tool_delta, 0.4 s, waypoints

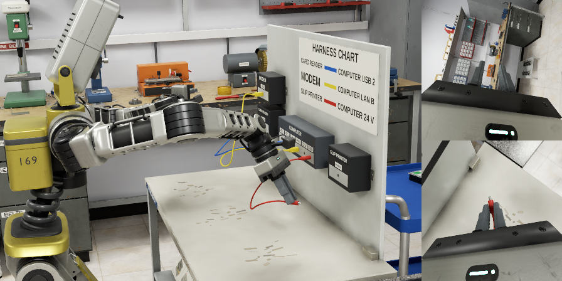R 186 564 1547, 45 86 -22, -44 0 -90, 10. L -74 402 2167, 41 0 91, 1 100 0, 31. Base. Camera 1514, -1 25 97, 100 4 0

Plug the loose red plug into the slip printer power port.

R548516493525500457490 L500500500 B500500500
